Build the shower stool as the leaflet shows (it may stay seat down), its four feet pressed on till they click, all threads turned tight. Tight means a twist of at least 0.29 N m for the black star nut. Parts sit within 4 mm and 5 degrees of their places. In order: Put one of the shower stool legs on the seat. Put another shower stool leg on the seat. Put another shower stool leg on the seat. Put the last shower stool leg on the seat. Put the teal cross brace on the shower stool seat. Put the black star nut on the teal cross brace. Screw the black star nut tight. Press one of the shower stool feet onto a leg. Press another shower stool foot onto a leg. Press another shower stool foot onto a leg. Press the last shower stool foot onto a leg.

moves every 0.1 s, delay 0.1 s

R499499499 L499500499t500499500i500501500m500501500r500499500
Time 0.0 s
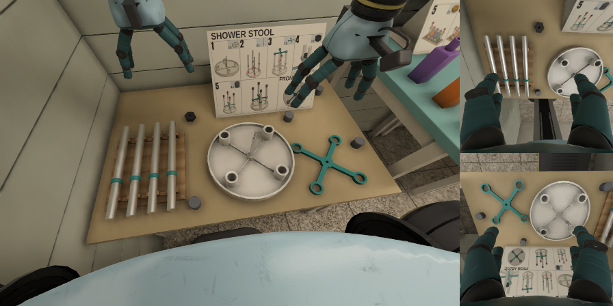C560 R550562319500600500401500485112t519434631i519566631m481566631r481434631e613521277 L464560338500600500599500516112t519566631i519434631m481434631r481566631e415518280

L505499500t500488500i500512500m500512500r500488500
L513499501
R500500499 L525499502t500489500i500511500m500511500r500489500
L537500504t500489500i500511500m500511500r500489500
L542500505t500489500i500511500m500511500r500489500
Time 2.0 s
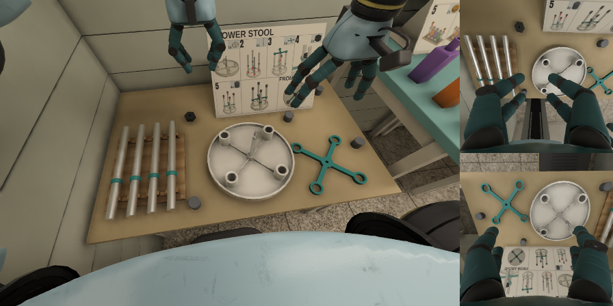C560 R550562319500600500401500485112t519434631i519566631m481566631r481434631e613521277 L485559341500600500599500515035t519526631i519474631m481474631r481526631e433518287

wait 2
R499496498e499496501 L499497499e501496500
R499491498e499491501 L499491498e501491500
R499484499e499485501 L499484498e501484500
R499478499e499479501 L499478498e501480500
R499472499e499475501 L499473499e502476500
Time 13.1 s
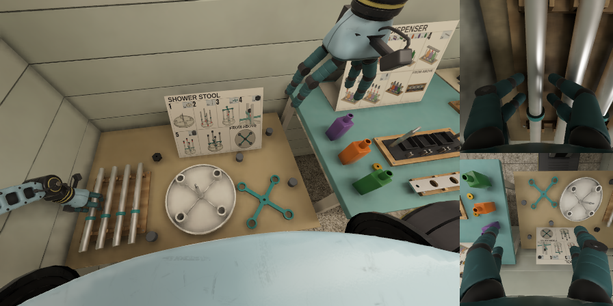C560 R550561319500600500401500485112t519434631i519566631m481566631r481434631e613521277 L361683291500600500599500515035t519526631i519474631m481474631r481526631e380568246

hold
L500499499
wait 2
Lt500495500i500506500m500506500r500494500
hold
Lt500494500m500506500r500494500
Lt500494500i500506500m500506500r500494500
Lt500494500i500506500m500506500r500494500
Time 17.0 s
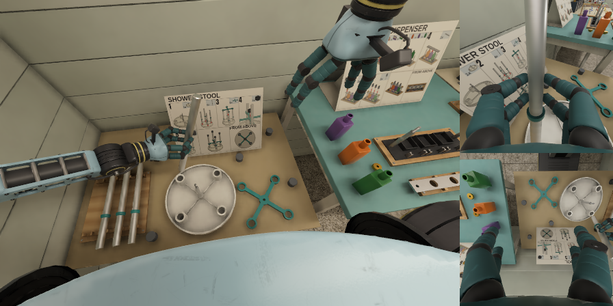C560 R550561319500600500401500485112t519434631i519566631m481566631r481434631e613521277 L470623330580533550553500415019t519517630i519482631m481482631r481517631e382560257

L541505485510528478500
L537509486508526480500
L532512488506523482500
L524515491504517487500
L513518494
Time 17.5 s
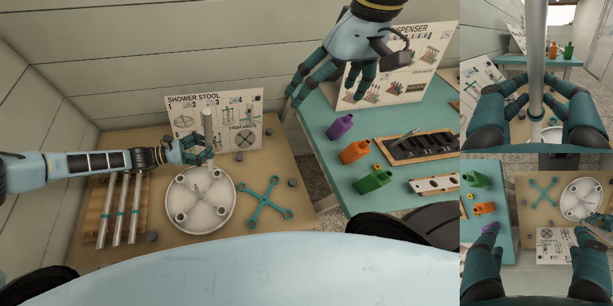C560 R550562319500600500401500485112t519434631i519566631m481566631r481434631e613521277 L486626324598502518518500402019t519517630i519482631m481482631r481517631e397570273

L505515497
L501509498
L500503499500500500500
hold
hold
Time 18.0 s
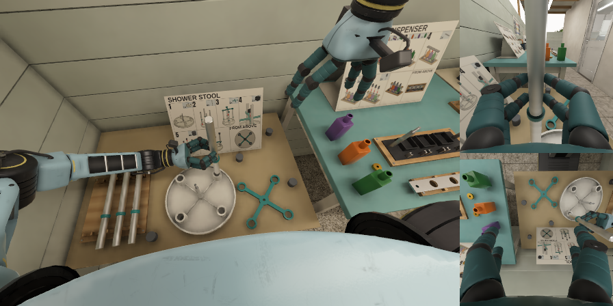C560 R550562319500600500401500485112t519434631i519566631m481566631r481434631e613521277 L487630323599500515515500401019t519517630i519482631m481482631r481517631e400574275

hold
L499505499
L498510498
L498514498
L498514498500500501500
L499518499
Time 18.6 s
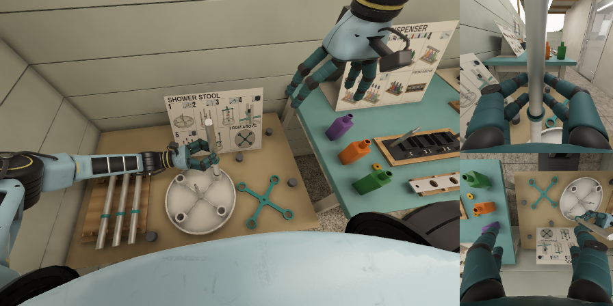C560 R550562319500600500401500485112t519434631i519566631m481566631r481434631e613521277 L487634323599500515515500401019t519517630i519482631m481482631r481517631e402577275

L500523499
L500526499
L500524499
L500516499
Lt500486495i500525488m500525488r500477490
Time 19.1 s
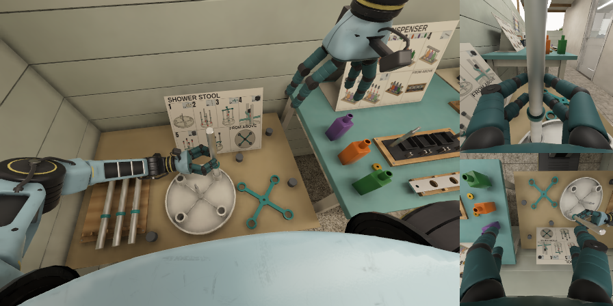C560 R550562319500600500401500485112t519434631i519566631m481566631r481434631e613521277 L487644323599500515515500401019t519517630i519482631m481482631r481517631e407584275

hold
hold
hold
hold
hold
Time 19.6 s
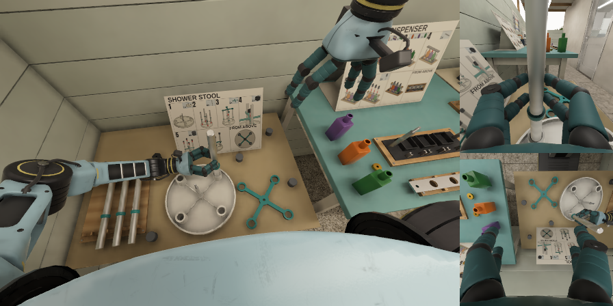C560 R550562319500600500401500485112t519434631i519566631m481566631r481434631e613521277 L487645323599501515515500401018t519517631i519482631m481483631r481517631e408584275

L499500499
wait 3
Lt500489496i500519492m500519492r500482493
Lt500496499i500506498m500507498r500494498
Lt500501500i500499500m500499500r500501500
L499499499t500503500i500497500m500497500r500503500
Lt500505500i500495500m500495500r500505500
Lt500508500i500493500m500493500r500508500
Lt500506500r500506500
Lt500503500i500497500r500503500
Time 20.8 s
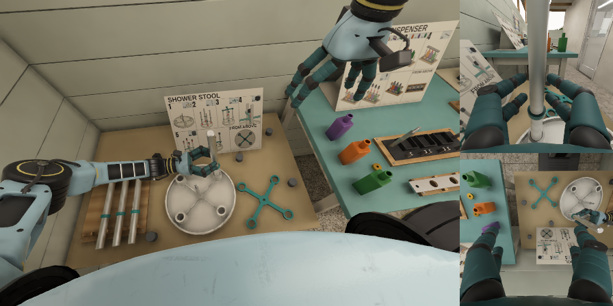C560 R550562319500600500401500485112t519434631i519566631m481566631r481434631e613521277 L487645323599501515515500401034t519526631i519475631m481475631r481525631e408584275

Lm500499500
hold
hold
hold
L498499498
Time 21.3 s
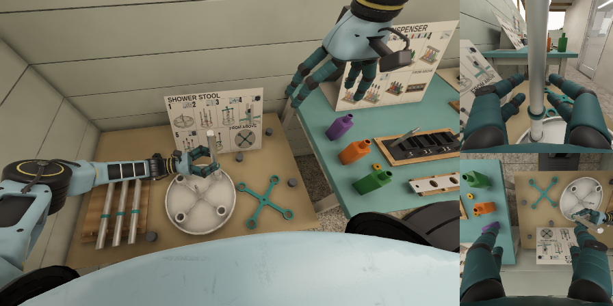C560 R550562319500600500401500485112t519434631i519566631m481566631r481434631e613521277 L487645323599501515515500401036t519526631i519474631m481474631r481526631e408584275

L490494497
L478488496500499500500
L460485496499495504500
L446487496498490509500
L439496499496483515500
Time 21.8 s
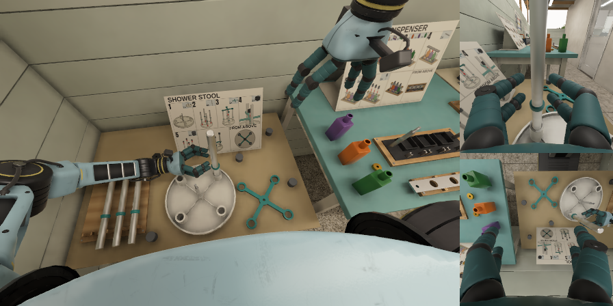C560 R550562319500600500401500485112t519434631i519566631m481566631r481434631e613521277 L475641322598506521521500402036t519526631i519474631m481474631r481526631e397577271

L440506502494477519500
L444515504491473522500
L447519505489472522500
L447522503486472522500
L445524501484472522500
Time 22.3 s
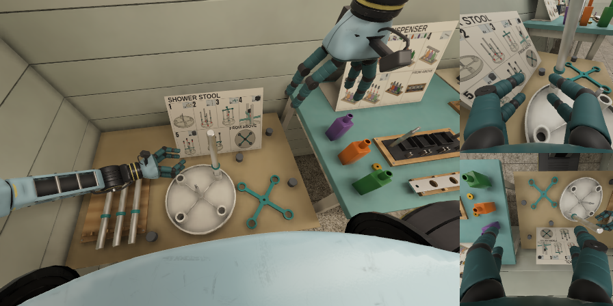C560 R550562319500600500401500485112t519434631i519566631m481566631r481434631e613521277 L450648325576539552556500417036t519526631i519474631m481474631r481526631e383567255

L443526497481473522500
L441527494478474521500
L439527489476474519500
L437525485474473518500e494498481
L435519478472472516500e495495485
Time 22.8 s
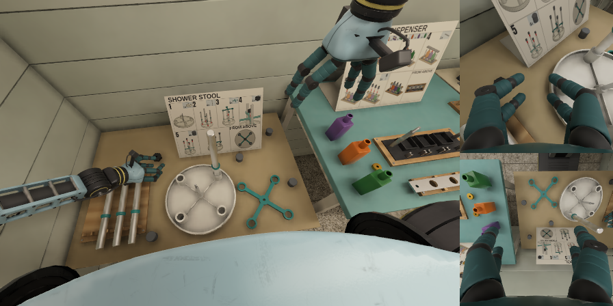C560 R550562319500600500401500485112t519434631i519566631m481566631r481434631e613521277 L422661322536575556585499447036t519526631i519474631m481474631r481526631e378564244

L433512471471472514500
L433503464471471511500
L433497459471471509500
L435491455471471506500
L438490454472472503500
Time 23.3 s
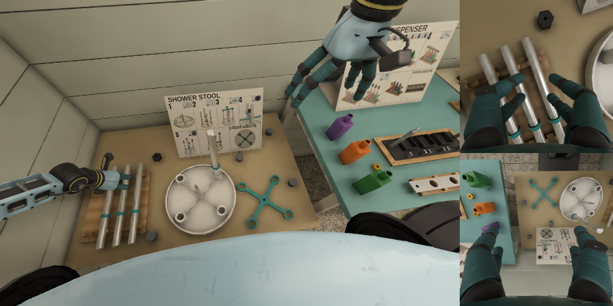C560 R550562319500600500401500485112t519434631i519566631m481566631r481434631e613521277 L395664308506595530599499484036t519526631i519474631m481474631r481526631e376561238

L447495459476475501500
L457504467481480500500
L473513480488488500500
L486517491494494500500
L496514498
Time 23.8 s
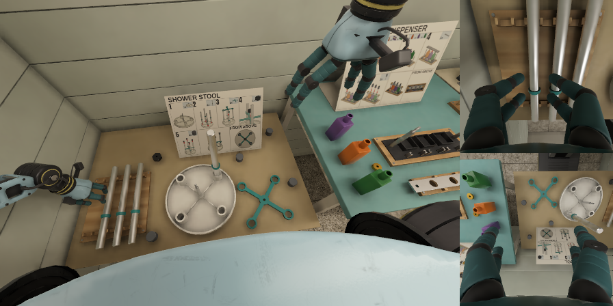C560 R550562319500600500401500485112t519434631i519566631m481566631r481434631e613521277 L375666293501600500599499515036t519526631i519474631m481474631r481526631e376559235

hold
hold
hold
hold
hold
hold
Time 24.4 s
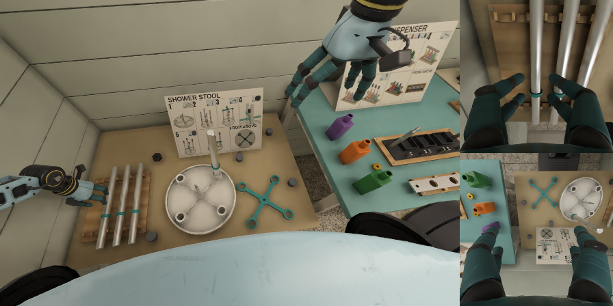C560 R550562319500600500401500485112t519434631i519566631m481566631r481434631e613521277 L375667293500600500599500515036t519526631i519474631m481474631r481526631e376560237

L501499500
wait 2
L501510499
L501522499
L501531498
L501532499
L501529499
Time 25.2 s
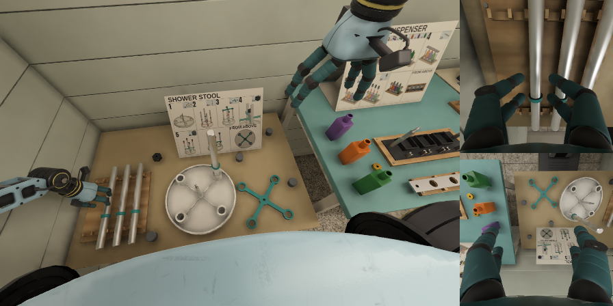C560 R550562319500600500401500485112t519434631i519566631m481566631r481434631e613521277 L375675293501600500599500515036t519526631i519474631m481474631r481526631e378564242

L501524499e507512517
L500515499
hold
hold
hold
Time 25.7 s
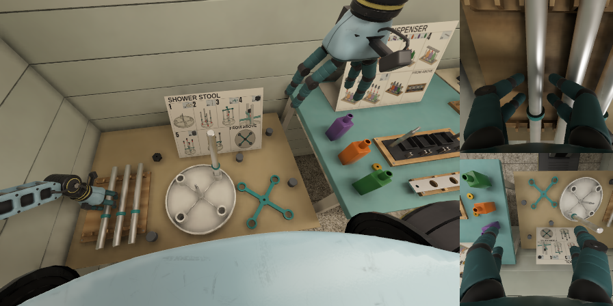C560 R550562319500600500401500485112t519434631i519566631m481566631r481434631e613521277 L375683293500600500599500515036t519526631i519474631m481474631r481526631e380568246

hold
Lt500495500i500505500m500505500r500494500
L501500500
Li500505500m500505500
Lt500496500i500505500m500505500r500494500
Lt500496500i500505500m500505500r500494500
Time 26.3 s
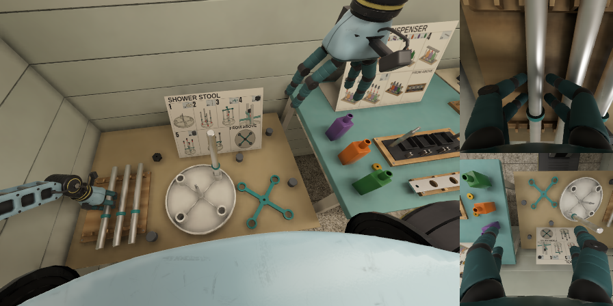C560 R550562319500600500401500485112t519434631i519566631m481566631r481434631e613521277 L375683293500600500599500515025t519521631i519479631m481479631r481520631e380568246

Lt500496500i500505500m500505500r500494500
Lt500499500i500501499m500502499r500498499
Lt500494498i500510496m500511496r500489496
Lt500489495i500519492m500520492r500480491
Lt500485494i500525489m500525489r500474488
L501493499
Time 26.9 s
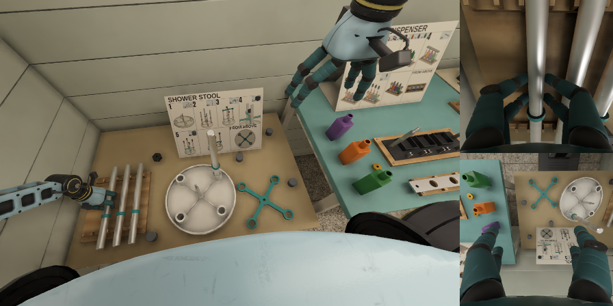C560 R550562319500600500401500485112t519434631i519566631m481566631r481434631e613521277 L375684293500600500599500515019t519518630i519482630m481482631r481518631e380568246

L501482499i500523490
L504467501503502501500
L512452505507506501500
L524446510515512501500
L536446516523518501500
